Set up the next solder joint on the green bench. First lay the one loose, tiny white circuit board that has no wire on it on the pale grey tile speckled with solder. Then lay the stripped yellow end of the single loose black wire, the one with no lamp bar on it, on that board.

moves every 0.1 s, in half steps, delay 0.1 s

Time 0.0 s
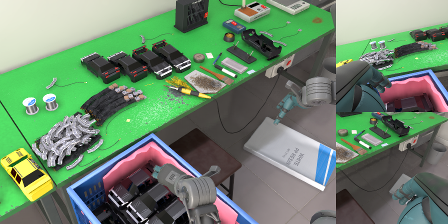C545 R607717468457590497539521590096t515488623i521606624m504606625r487607622e708675436 L511725402513592537579513440096t515512623i521394624m504394625r487393622e543721288

hold
Rm500498500
Ri498500500m500481499r500489501
Ri496500500m500456485r500458494
Ri495500500m502445462r502437467
Rm502460457r503450448
Ri498500500m502483470r502479458
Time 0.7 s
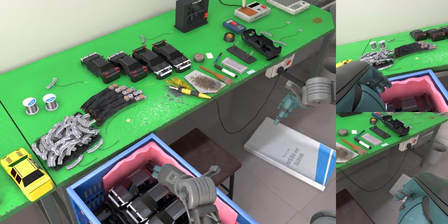C545 R607717468457590497539521590076t515488623i517605624m505552599r488550602e708675436 L511725402513592537579513440096t515512623i521394624m504394625r487393622e543721288

Rm501496487r501496480
Rm500499494r500499493
Rm500500495r500500495
Rr500501496 B503500503
B511500510
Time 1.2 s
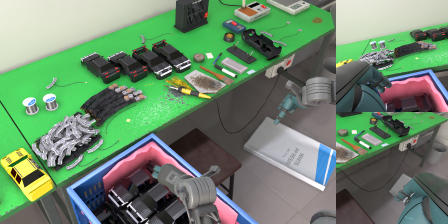C545 R606717468457590497539521590072t515488623i515605624m506544575r490540567e708675436 L511725402513592537579513440096t515512623i521394624m504394625r487393622e543721288

B524500520
B537500530
B548499539
B556497547
B563495553
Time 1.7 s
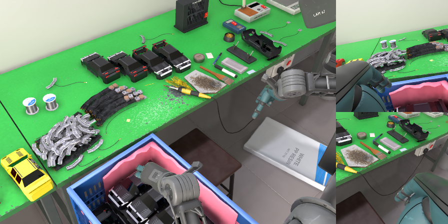C545 R580717481458590493529521593072t515488623i515606624m506544574r490540566e684675460 L492725404509592538585513449096t515512623i521394624m504394625r487393622e537721295

B568493557
B570490559
B569486558
B566484556
B560484552
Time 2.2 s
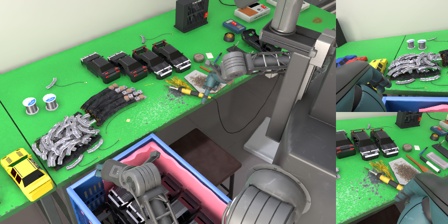C545 R532717500460590484510521597072t515488623i515606624m506544574r490540566e638675500 L462725408502592539593513467096t515512623i521394624m504394625r487393622e527721309

B552484547
B543484539
B532487529
B521491519
hold
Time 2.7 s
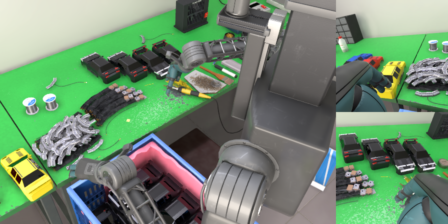C545 R503716510462590480498521598072t515488623i515606624m506544574r490540566e609675523 L444725410497592539597513479096t515512623i521394624m504394625r487393622e522721319

hold
hold
hold
hold
hold
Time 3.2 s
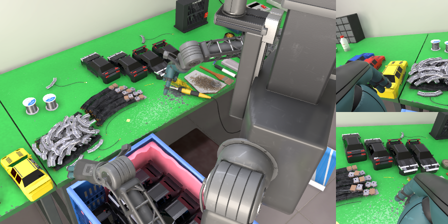C545 R503717509463590479497521598072t515488623i515606624m506544574r490540566e608675523 L445725409497592539597513479096t515512623i521394624m504394625r487393622e522721319

hold
R495514518502490504500t500504501i500496501
R489530541505478510500t500512501i500489501
R486544561505470512500t500512501i500487501
R484548565505466514500t500511499i500487495
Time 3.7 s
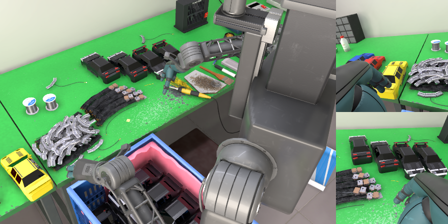C545 R501720514461589477487519597059t515496624i515597625m506544574r490540566e611672524 L444725409496592539597513479096t515512623i521394624m504394625r487393622e522721319

R480550567505464516500t500510493i500487487
R480552569505464518500t500512486i500487483
R483556571507464518500t501511484i501490488
R483562573507464516500t501512489i501490495
R481570571507462516500t500508496i500501500
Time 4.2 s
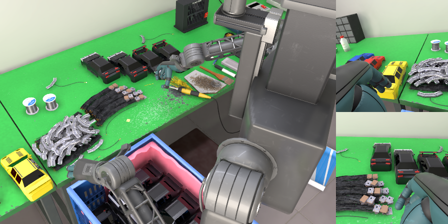C545 R496735532458585468453510588028t516516608i516574608m506544574r490540566e616668524 L445725409497592539597513479096t515512623i521394624m504394625r487393622e522721319

R479574572505464516500t500504498i500499499m500500499r500500499
R484568559505472514500t500503499i500496500m500500501r501500500
R487554547505482510500i501495500m500500501r500500501e462516504
R490548537504484506500t500502500i500496500r500500501
R490546537504486506500t500502500
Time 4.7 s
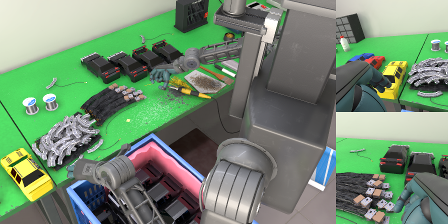C545 R492750546458582461434502575020t516522607i517570608m506544575r490540567e608673524 L445725409496592539597513479096t515512623i521394624m504394625r487393622e522721319

R490548535502486506500t500499500m500500499
R490548533502486506500t501501499i501496499m500500498r500500498
R495534520502490504500t500499500i500499500m500500499r500500499
R499516508t500503499i500497499m500500499r500500499
Rt500502500i499502500m500500501r500500501
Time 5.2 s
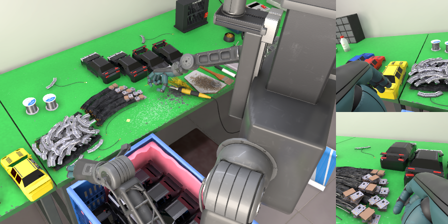C545 R490759552458581459427498569017t517523606i517567607m506544573r490540565e601683521 L444725409496592539597513479096t515512623i521394624m504394625r487393622e522721319

Ri500502500
hold
hold
R484516503504504496500
R468532506509508491500
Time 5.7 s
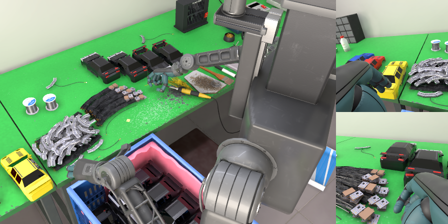C545 R489760553459582460428498569016t517525606i517569607m506544574r490540566e600683521 L445725409497592539597513479096t515512623i521394624m504394625r487393622e522721319

R460540505511508489500
R466538506509506491500
R482532505506504494500
R494524502
hold
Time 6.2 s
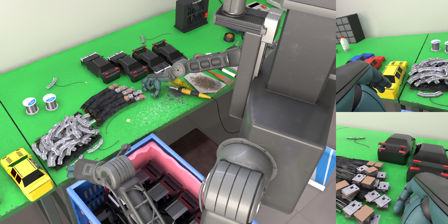C545 R483769554462587467431498572016t517525606i517569607m506544574r490540566e591685520 L445725409496592539597513479096t515512623i521394624m504394625r487393622e522721319

hold
R502506498
hold
Rt499499501
R500502496t498499501
R496496494500498500500
R491494487t498499501
R483496479500498502500
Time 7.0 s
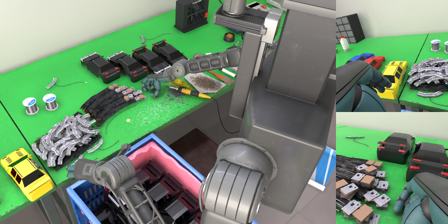C545 R482769554463587467431498572017t517525606i517569607m506544574r490540566e590686520 L445725409496592539597513479096t515512623i521394624m504394625r487393622e522721319

R480498477t500501500
R483500481500498500500t501501500
R489502487
R495508492
hold
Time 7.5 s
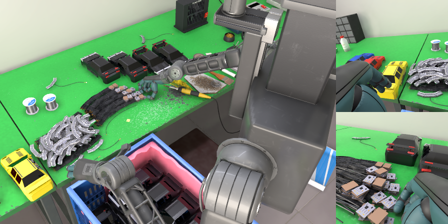C545 R479768549463587467430498571017t517525607i517569607m506544574r490540566e588686519 L445725409496592539597513479096t515512623i521394624m504394625r487393622e522721319

R502506498i500499501
hold
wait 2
R500504498t500504501i501494500
R500502496t500504500
Ri501494499
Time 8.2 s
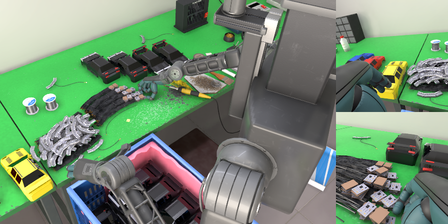C545 R479769549463587466430498571013t518526606i518566608m506544574r490540566e588686519 L445725409497592539597513479096t515512623i521394624m504394625r487393622e522721319

Rt499503500i500494499
Rt499498500i500499499
Rt499501499i500497498m500500499r500500499
Rt500502499i501496498m500500497r500500497
Rt500503499
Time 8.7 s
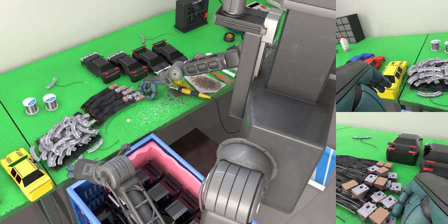C545 R479769549463587467430498571010t518528606i518563608m506544573r490540565e589686519 L445725409496592539597513479096t515512623i521394624m504394625r487393622e522721319

R500498500i501495498m500500497r500500497
R500494500m500500497r500500497
R504492504m500500497r500500497
R509490509
R515494517m500500497r500501497
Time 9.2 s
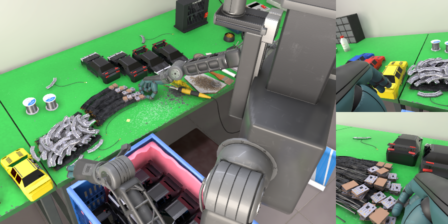C545 R479768549463587466430498571010t518529607i518563608m506544568r490540560e590685520 L445725409496592539597513479096t515512623i521394624m504394625r487393622e522721319

R517496519
R519500519
R519502519m500501498r500501499
R517506517
R513508513
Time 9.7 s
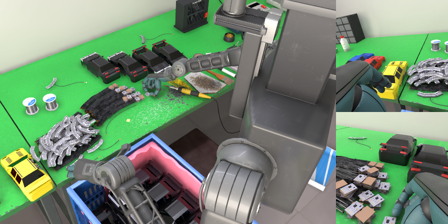C545 R484767554463587467430498571010t518529607i518563608m506544565r490542558e591685520 L445725409496592539597513479096t515512623i521394624m504394625r487393622e522721319

R509508507
R506508504
hold
R502500500
R502496500
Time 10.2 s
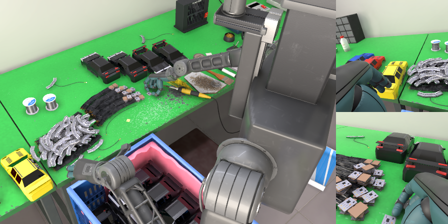C545 R485769555463587467430497571010t518529607i518563608m506545565r490542558e592686519 L444725409496592539597513479096t515512623i521394624m504394625r487393622e522721319

R502488502
R502476504
R502468506
R507460508
R509458507
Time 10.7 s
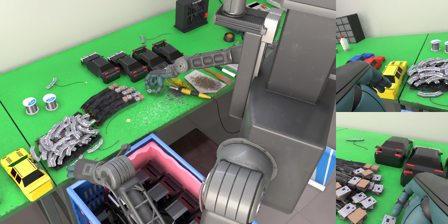C545 R486763556463587467430498571010t518529607i518563608m506545565r490542558e595682521 L445725409496592539597513479096t515512623i521394624m504394625r487393622e522721319

R506470506
hold
hold
hold
hold
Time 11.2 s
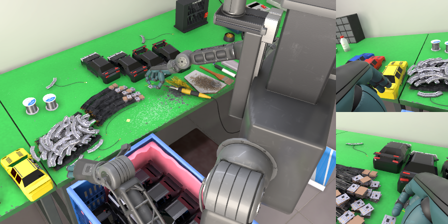C545 R487759557463587467430498571010t518529607i518563608m506545565r490542558e597680523 L445725409496592539597513479096t515512623i521394624m504394625r487393622e522721319

R517484511496510504500
R535468520495522508500
R554456529493532512500
R560458528493536512500e570470499
R562464528493538510500e569488489
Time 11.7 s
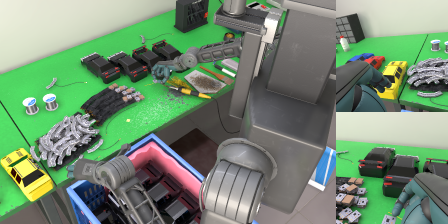C545 R496752562451582471445497583010t518529607i518563608m506545565r490542558e607673524 L445725409497592539597513479096t515512623i521394624m504394625r487393622e522721319

R562476528494540506500
R564486530496540504500
R564494532498542502500
R564502532500542500500
R564508532500542498500
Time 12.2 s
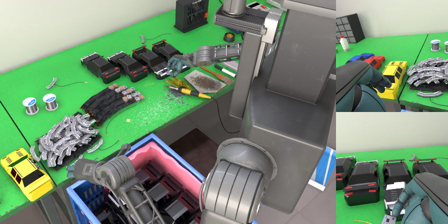C545 R511748570441580488477498597010t518529607i518563608m506545565r490542558e622676518 L445725409497592539597513479096t515512623i521394624m504394625r487393622e522721319

R564510532500542496500
R564508534500542496500
R564510532502540496500
R562512530502540496500e516524475
R560518528500538494500
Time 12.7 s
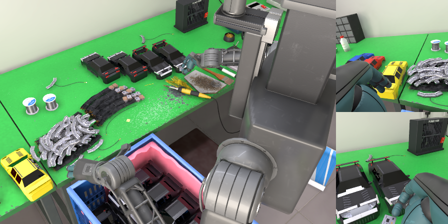C545 R526750578443582507509498600010t518529607i518563608m506545565r490542558e627681512 L445725409497592539597513479096t515512623i521394624m504394625r487393622e522721319

R556524528500536494500
R550540525499532492500
R541550519497528492500
R531556514497520492500
R523556511497514492500e475528492
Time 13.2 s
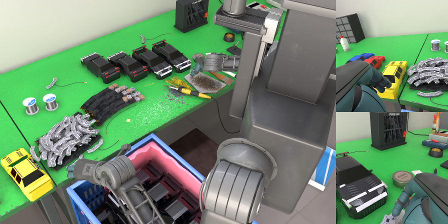C545 R538759585452585520536498593010t518529607i518563608m506545565r490542558e627689507 L445725409496592539597513479096t515512623i521394624m504394625r487393622e522721319

R512544505500508494500e480520495
R504530502
R500516500
hold
hold
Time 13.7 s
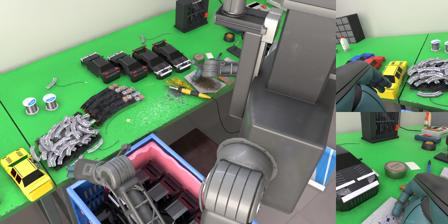C545 R541767587455586523540497592010t519529606i518563608m506545565r490542558e623693506 L445725409496592539597513479096t515512623i521394624m504394625r487393622e522721319

R500502498i500496499
R500498498t499501500i500499500
R500486498t500499500i500501500
R500472498t500497500i500502499
R496456496500498502500
R487444489500494504500t500499500i500503500m500499504r500499503
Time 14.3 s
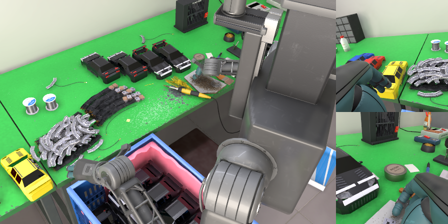C545 R540762586455586522540497592013t519527606i518565608m506545565r490542558e625691507 L445725409497592539597513479096t515512623i521394624m504394625r487393622e522721319

R470430472503486508500t499501500i500502500m500500506r500499505e527464512
R453422457503480512500i500501500m500499507r500499506e529460512
R438426442503474512500m500500505r500499505e523466511
R432440434503470512500m500500503e514476507
R423460425503466510500m500500502e503486508
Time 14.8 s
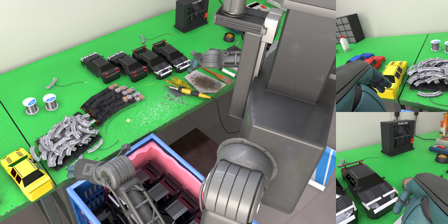C545 R530746576446582517526498597013t518527606i518567608m506544572r490540565e630684509 L445725409497592539597513479096t515512623i521394624m504394625r487393622e522721319

R419478421501464508500r500500501
R417492419498462506500
R415498419498460504500
R415502419498460504500e469506514
R415500419498460504500e465506516
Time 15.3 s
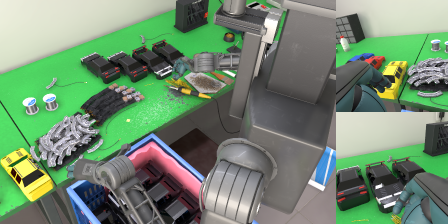C545 R508742553439579496491498600013t518527606i518567608m506544574r490540566e626684511 L445725409496592539597513479096t515512623i521394624m504394625r487393622e522721319

R417500419498460504500e461508515
R416502417498460504500
R416502417498460504500
R414500417498460504500
R415500419498460504500
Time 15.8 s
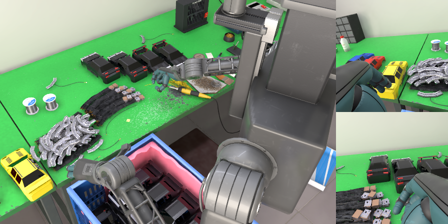C545 R487742532441577474458498591013t518527606i518567608m506544574r490540566e615688514 L445725409496592539597513479096t515512623i521394624m504394625r487393622e522721319

R415502419498460504500
R414510417500462502500
R414516417502464500500e420514505
R416526417504468496500
R419534423508470493500
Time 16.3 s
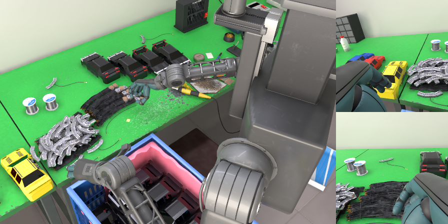C545 R466745510452577458431497573013t518527606i518567608m506544574r490540566e596692515 L445725409496592539597513479096t515512623i521394624m504394625r487393622e522721319

R423546423509474489500
R427552429513476489500
R440546440511480489500
R457536457509486491500
R478520477
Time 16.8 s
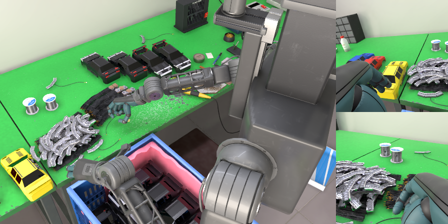C545 R450756494467584457418497558013t518527606i518567608m506544574r490540566e575698508 L444725409496592539597513479096t515512623i521394624m504394625r487393622e522721319

hold
R500500500500500500500
hold
hold
R490514497504500498500t500505500i500495500
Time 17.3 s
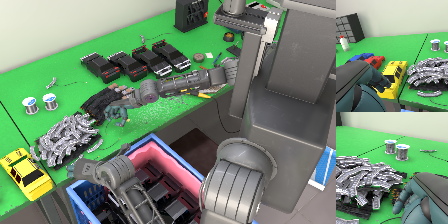C545 R449757493468585458418498557013t518527606i518567608m506544574r490540566e574698507 L444725409496592539597513479096t515512623i521394624m504394625r487393622e522721319

R481530491506500496500
R475540486506500496500i500495500
R475538486506500496500i501496500
R477532487506500498500t500501500
R477526485504500498500t500502500i500498500
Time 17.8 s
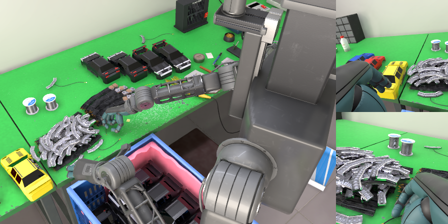C545 R444765490471588462418498557004t518533606i518560608m506544574r490540566e566701502 L445725409496592539597513479096t515512623i521394624m504394625r487393622e522721319

R481520485t500499499i500499499
R483514485t500502498i500496498m500500499r500500499
R491514493t500499500i500499500m500500501r499500500
R498514496t500502499i500497499m500500499r500500499
R502512500t500500501i500501501m500500501r500500501
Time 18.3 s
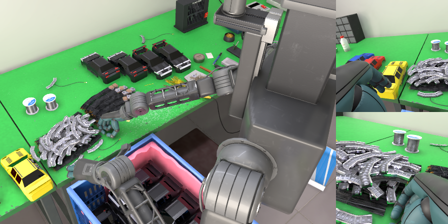C545 R440769488471588462418497557002t518534605i518558607m506543574r490540565e562702498 L445725409496592539597513479096t515512623i521394624m504394625r487393622e522721319

R502510500t500501501i500502501
Rt499501501
Rt498501502
Rt498500502i499503502
R502506500t499504502i500497501
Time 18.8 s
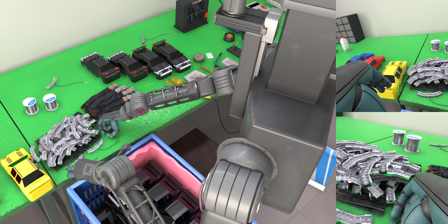C545 R440769488471588462418497557001t518535605i519559607m506543574r490540566e562702498 L445725409497592539597513479096t515512623i521394624m504394625r487393622e522721319

R502504500
R502504500i500495500
Ri500495500
R502504500t499502500
Rt499503500
